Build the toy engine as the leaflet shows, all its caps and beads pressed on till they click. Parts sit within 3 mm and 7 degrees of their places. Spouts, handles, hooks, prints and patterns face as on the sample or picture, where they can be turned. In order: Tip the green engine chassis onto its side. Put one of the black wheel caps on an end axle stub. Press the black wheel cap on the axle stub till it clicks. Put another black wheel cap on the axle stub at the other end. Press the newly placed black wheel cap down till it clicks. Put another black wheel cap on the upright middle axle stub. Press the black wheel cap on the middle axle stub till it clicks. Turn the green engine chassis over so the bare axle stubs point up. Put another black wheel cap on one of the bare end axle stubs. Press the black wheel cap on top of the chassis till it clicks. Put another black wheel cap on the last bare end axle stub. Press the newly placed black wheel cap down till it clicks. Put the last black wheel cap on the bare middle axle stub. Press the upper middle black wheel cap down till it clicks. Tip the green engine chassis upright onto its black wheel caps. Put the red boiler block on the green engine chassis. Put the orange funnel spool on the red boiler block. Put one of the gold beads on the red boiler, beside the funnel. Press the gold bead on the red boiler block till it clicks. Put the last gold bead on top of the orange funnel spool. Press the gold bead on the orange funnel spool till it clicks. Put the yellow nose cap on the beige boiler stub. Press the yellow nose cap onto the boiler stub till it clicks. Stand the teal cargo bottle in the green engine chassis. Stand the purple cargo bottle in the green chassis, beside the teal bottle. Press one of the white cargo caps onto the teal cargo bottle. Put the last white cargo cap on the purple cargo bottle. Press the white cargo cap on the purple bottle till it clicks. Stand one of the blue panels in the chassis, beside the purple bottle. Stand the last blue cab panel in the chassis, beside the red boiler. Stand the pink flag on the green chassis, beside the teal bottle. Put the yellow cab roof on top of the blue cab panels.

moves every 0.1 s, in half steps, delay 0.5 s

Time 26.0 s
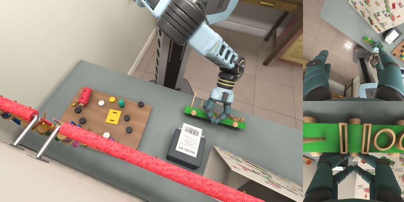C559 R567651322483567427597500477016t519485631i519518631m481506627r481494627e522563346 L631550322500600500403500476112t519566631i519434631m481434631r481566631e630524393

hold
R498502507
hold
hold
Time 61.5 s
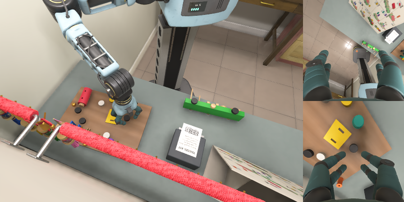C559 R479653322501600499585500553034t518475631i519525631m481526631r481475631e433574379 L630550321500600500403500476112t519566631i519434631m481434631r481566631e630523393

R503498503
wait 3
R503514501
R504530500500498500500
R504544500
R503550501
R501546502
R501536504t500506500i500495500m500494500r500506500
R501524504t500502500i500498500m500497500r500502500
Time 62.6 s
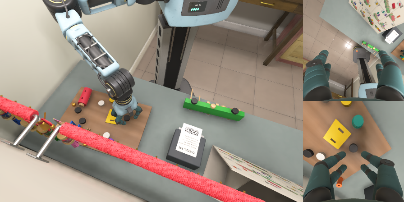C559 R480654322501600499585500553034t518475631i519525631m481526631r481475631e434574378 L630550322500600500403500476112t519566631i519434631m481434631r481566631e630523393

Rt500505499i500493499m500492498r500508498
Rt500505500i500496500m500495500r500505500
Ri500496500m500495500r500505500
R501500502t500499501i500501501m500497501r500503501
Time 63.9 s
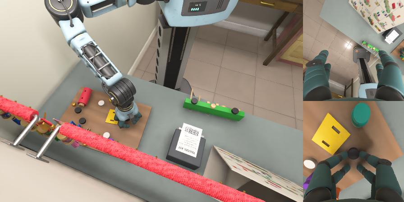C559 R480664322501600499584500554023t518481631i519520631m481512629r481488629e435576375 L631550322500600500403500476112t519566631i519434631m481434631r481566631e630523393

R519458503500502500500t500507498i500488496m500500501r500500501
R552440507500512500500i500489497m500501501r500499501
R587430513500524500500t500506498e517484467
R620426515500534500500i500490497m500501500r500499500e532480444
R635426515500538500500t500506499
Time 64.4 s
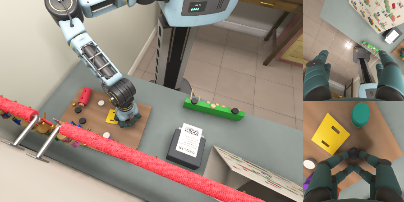C559 R480664322501600499584500554022t518482631i519520631m481507627r481493627e435576376 L630550321500600500403500476112t519566631i519434631m481434631r481566631e630523393

R642428517500538500500m500501500r500499500
R646430520500538500500
R650440520500540500500
R654452521502542499500e603478412
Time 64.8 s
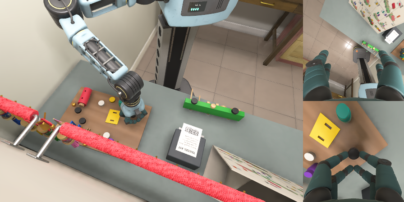C559 R491654323501600499589500545022t518481631i519520631m481508628r481492628e437574372 L630550322500600500403500476112t519566631i519434631m481434631r481566631e630523393

R659468521501542497500 Le498506494
R661482520499544498500
R663498519499544498500
R663512521499544498500
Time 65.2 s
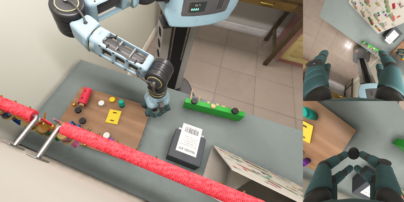C559 R514643325500600498597501525022t518481631i519520631m481509628r481491628e447571360 L631550321500600500403500476112t519566631i519434631m481434631r481566631e630523393

R659520521499544498500
R650524520499544498500
R625526517499534498500
R593524513499524496500t500505498i500491497m500501500r500499500
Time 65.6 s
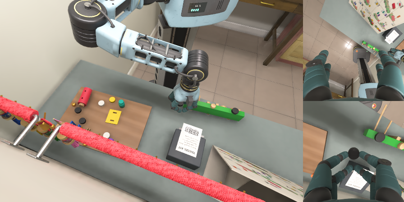C559 R539639328499600499600501502022t518481631i519520631m481509628r481491628e466568346 L631550321500600500403500476112t519566631i519434631m481434631r481566631e630524393

R555518508
hold
R509504501
R503502501
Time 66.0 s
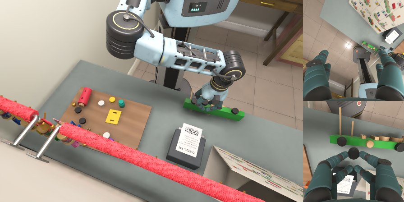C559 R562643330498600499598501480022t518481631i519520631m481509628r481491628e489571340 L631550321500600500403500476112t519566631i519434631m481434631r481566631e630524393

hold
R499500503500500500500
hold
hold
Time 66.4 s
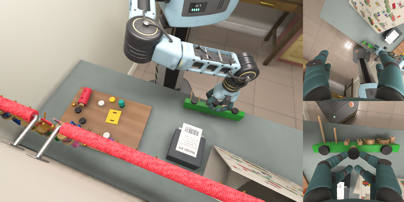C559 R569645331499600498597500474023t518481631i519520631m481510628r481490628e495573340 L631550322500600500403500476112t519566631i519434631m481434631r481566631e630524393

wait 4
R498500501
hold
hold
R496510500t500509497i500485495m500495498r500505498
R494520500502500499500t500513496i500480492m500490496r500510496
R494526500i500479492m500490496r500510496
R496524500t500513495m500492496r500508496
R496520501i500479492
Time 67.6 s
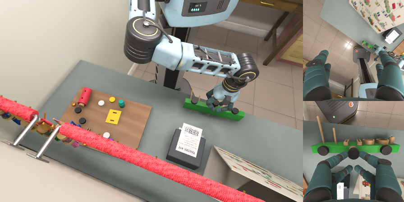C559 R570645331500600498597500474023t518481631i519520631m481510628r481490628e495573340 L631550322500600500403500476112t519566631i519434631m481434631r481566631e630524393

R498518501
R499516503
R499514503e504502500
R499510503
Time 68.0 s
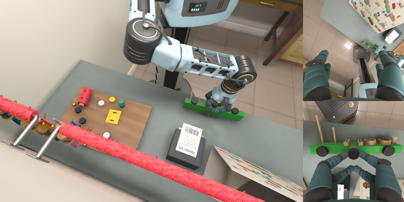C559 R569648331500600499597500474021t518482631i519519631m481506627r481494627e495575340 L631550322500600500403500476112t519566631i519434631m481434631r481566631e630524393

hold
hold
hold
R498500501
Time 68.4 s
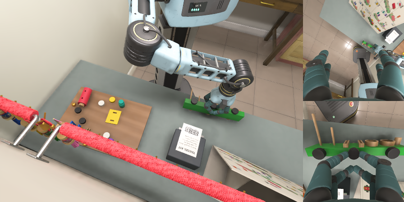C559 R569651331500600499597500474021t518482630i519520631m481506627r481494627e495576340 L631550322500600500403500476112t519566631i519434631m481434631r481566631e630524393

R498496501t500509497i500484494m500494497r500506497
R499494503t500503499i500494498m500498499r500502499
R499494503t500499500i500501500m500501500r500499500
R499494503t500497500i500503500m500503500r500497500
R499494503t500495500i500505500m500505500r500495500
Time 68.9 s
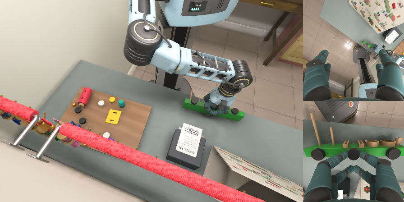C559 R569651331500600500597500474021t518482630i519519631m481506627r481494627e495576340 L631550322500600500403500476112t519566631i519434631m481434631r481566631e630523393

R499486503t500494500i500505500m500512502r500488502
R499480503t500497500i500503500m500513503r500487503
R499474503i500500501m500511503r500489503
R498474501t500505500i500494500m500498502r500502502
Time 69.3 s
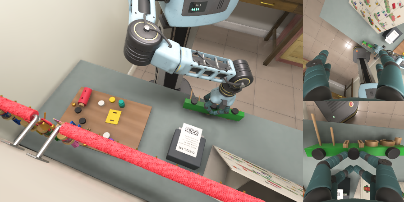C559 R569651331500600499597500474025t518480631i519521631m481508627r481493627e495576340 L631550321500600500403500476112t519566631i519434631m481434631r481566631e630523393

Rt500511500i500488500m500491501r500509501
Rt500511501i500487500m500490501r500510501
R499498503t500510501i500489500m500496501r500504501
R501502502t500504500i500495500m500497500r500503500
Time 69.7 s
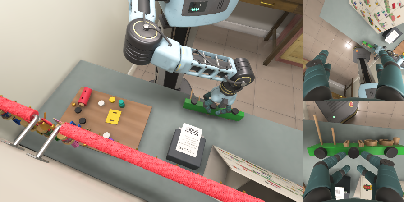C559 R569648331500600499597500474034t518475631i519525631m481519630r481481630e495575340 L631550322500600500403500476112t519566631i519434631m481434631r481566631e630523393

Rt500502499i500497499m500497499r500503499
R499504503t500505498i500492497m500491497r500509497
R498504501t500502499i500497499m500498499r500502499
R498504501t500505499i500493498m500495498r500505498
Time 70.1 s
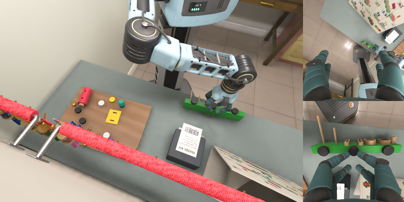C559 R569646331500600499597500474011t518486631i519513631m481512631r481488631e495574340 L631550322500600500403500476112t519566631i519434631m481434631r481566631e630523393

R498508501t500499501i500503501m500503501r500497501
R499514503
R499518503
R499520503i500502501
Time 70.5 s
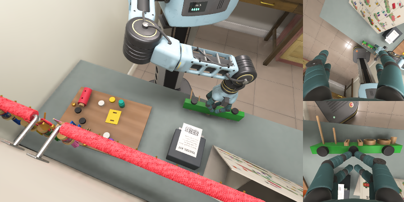C559 R569647331500600499597500474000t518491630i519507630m481507630r481493630e495574340 L631550322500600500403500476112t519566631i519434631m481434631r481566631e630523393

R499526503
R499530503t500498501i500503502
R500530500t500498501i500502501
Rt500502500i500497499m500495498r500505498
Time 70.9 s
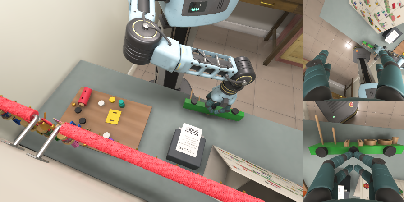C559 R569648331500600499597500474001t518491630i519508630m481509630r481491630e495575340 L631550322500600500403500476112t519566631i519434631m481434631r481566631e630523393

R499530503498500501500t500505499i500492497m500490496r500510496
Rt500507498i500489496m500488495r500512495
Rt500507498i500489496m500489495r500511495
hold
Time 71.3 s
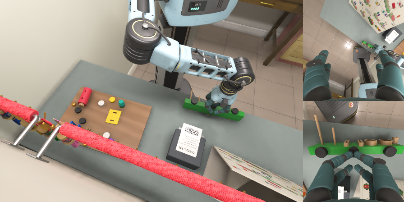C559 R569649331501600500597499474001t518491630i519508630m481510631r481490631e495575340 L631550322500600500403500476112t519566631i519434631m481434631r481566631e630523393

R503524501
R503516501
R503506501
R503496501
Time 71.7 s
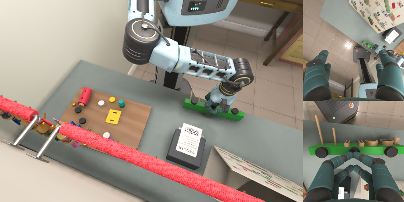C559 R568649331501600501597500474000t518493628i519505628m481506629r481494629e495576340 L630550322500600500403500476112t519566631i519434631m481434631r481566631e630524392

R503488501
R501484502492502501500t500499500i500499499m500497498r500503498e504480499
R500480504488502503500t500489502i500511502m500510501r500490501e506478500
Rt500482502i500520502m500519502r500481502
Rt500483502i500520503m500519502r500481502
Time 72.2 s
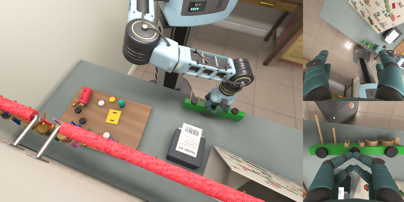C559 R568649331500600500597500474000t518493629i519505628m481506629r481494629e495576340 L631550322500600500403500476112t519566631i519434631m481434631r481566631e630524393

R499496503i500514501
hold
hold
Ri500501500
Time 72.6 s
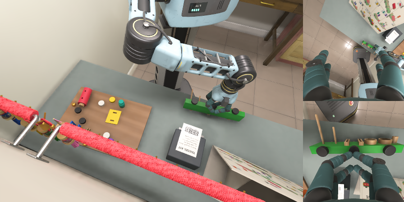C559 R569647331499600496596500474012t518484630i519513630m481513630r481487630e495573340 L631550322500600500403500476112t519566631i519434631m481434631r481566631e630524393

hold
hold
hold
hold
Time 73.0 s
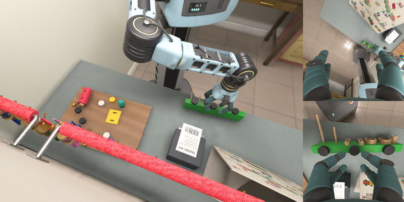C559 R569646331499600495596500474036t518474631i519526631m481526631r481474631e495573340 L631550322500600500403500476112t519566631i519434631m481434631r481566631e630524393

hold
R501498502500498500500
hold
hold
hold
R499500503
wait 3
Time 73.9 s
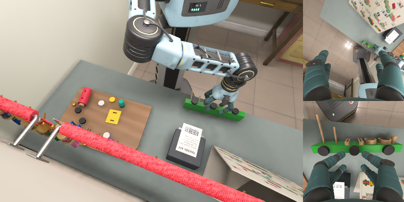C559 R569646331499600495597500474036t518474631i519526631m481526631r481474631e495573340 L631550322500600500403500476112t519566631i519434631m481434631r481566631e630523393

R501508502
R502518499498500501500
R502524499
R500526500t500507500i500494500m500494500r500506500
R499520503t500503500i500498500m500498500r500503500
R499512503500500500500t500505498i500492498m500492498r500508498
R499506503t500506500i500495500m500495500r500505500
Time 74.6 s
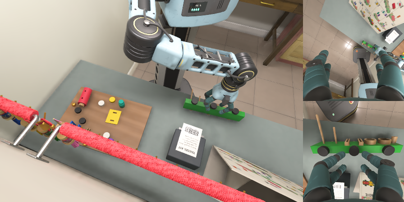C559 R569647331499600495597500474036t518474631i519526631m481526631r481474631e496573340 L631550322500600500403500476112t519566631i519434631m481434631r481566631e630524393

R499504503t500505500m500495500r500505500
Rt500499501i500502501m500497501r500503501
Rm500496500r500504500
Rt500504499i500495499m500497499r500503499
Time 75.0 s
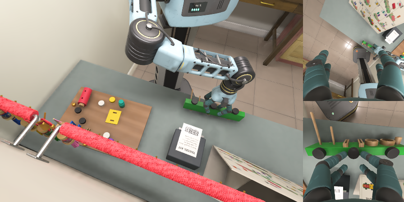C559 R569651331498600495597500474029t518478631i519523631m481523631r481478631e497575340 L631550322500600500403500476112t519566631i519434631m481434631r481566631e630523393

Rt500507498i500490497m500493497r500507497
hold
Rt500507498
hold
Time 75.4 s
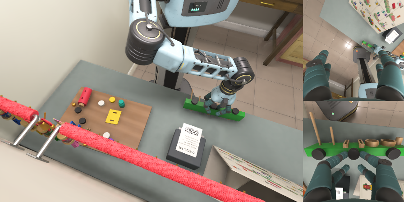C559 R569651331498600495597500474026t518480631i519522631m481517631r481483631e497575340 L631550322500600500403500476112t519566631i519434631m481434631r481566631e630523393

hold
R496500489
R493500477
R488504459t500505499i500492498m500501501r500499501
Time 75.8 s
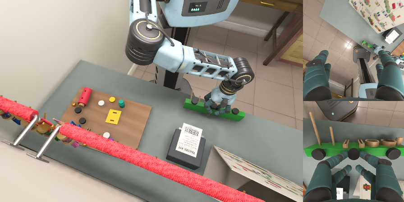C559 R569651331498600495597500474023t518481631i519520631m481511628r481489628e497575340 L631550322500600500403500476112t519566631i519434631m481434631r481566631e630524393

R485508450
R482518445
R482526445i500493498
R487540456
R491550471
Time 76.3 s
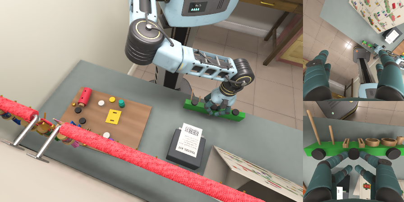C559 R569651328499600495597500475022t518482631i519520631m481511628r481490628e496575340 L631550322500600500403500476112t519566631i519434631m481434631r481566631e630524393

R496558489e514524503
R497556499
R499548503
R499538503i500494499m500501500r500499500
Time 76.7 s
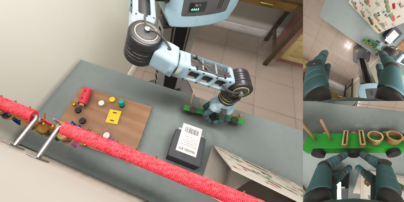C559 R566654319499600495597500474023t518481631i519520631m481512629r481489629e496577340 L631550321500600500403500476112t519566631i519434631m481434631r481566631e630524393

R500524500
hold
Rt500504499i500493498
hold
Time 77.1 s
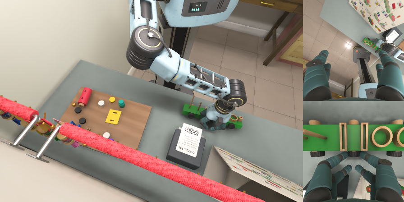C559 R566663318498600495597500474023t518481631i519520631m481512629r481489629e497581341 L631550322500600500403500476112t519566631i519434631m481434631r481566631e630523393

Ri500492498m500499500r500501500
hold
Ri500494499
Rt500501500i500498500m500501500r500499500
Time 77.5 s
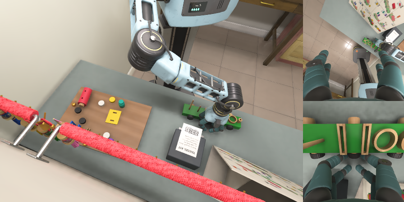C559 R566666318499600495597500474023t518482631i519521631m481513629r481488629e498583341 L631550322500600500403500476112t519566631i519434631m481434631r481566631e630523393

Rt500499500i500501500m500502500r500498500
R498500501t500497500i500503500m500504500r500496500
Rt500495500i500505500m500506500r500494500
Rt500493500i500507500m500510501r500490501
Rt500495500i500504500m500509502r500490502
Ri500501500m500507502
R499498503i500498500m500504501
R499496503m500503500
Rr500498500
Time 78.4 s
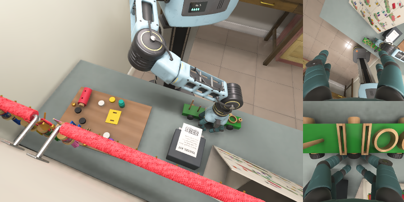C559 R566666317498600495597500474030t518478631i519524631m481516629r481484629e498583341 L631550321500600500403500476112t519566631i519434631m481434631r481566631e630523393

hold
R499492503
R498470501494500500500
R497442499484498502500
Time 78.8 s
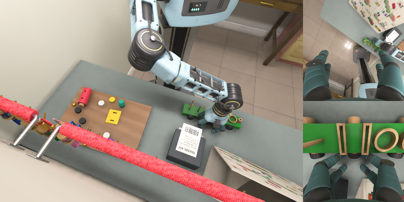C559 R566666317498600495597500474036t518474631i519526631m481524631r481476631e498583341 L631550322500600500403500476112t519566631i519434631m481434631r481566631e630523393

R499408503464498508500
R503388512447496512500t500495500i500506500m500506500r500494500e503420497
R507396529431496516500t500490500i500511500m500511500r500490500e528420500
R511422545421496518500m500510500r500490500e558436505
